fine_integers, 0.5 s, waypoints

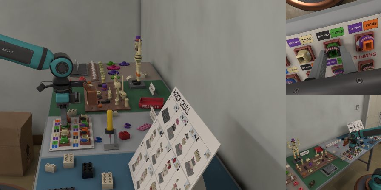R 394 70 42, 0 0 -100, -8 100 0, 28. Base. Camera 591 -1406 641, 7 94 -32, 100 -7 0
39382,6980,4172,1231,-31362,-8,2840,0,0,0

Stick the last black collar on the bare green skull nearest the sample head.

39463,6992,2813,1136,-31368,-64,2603,14,42,0
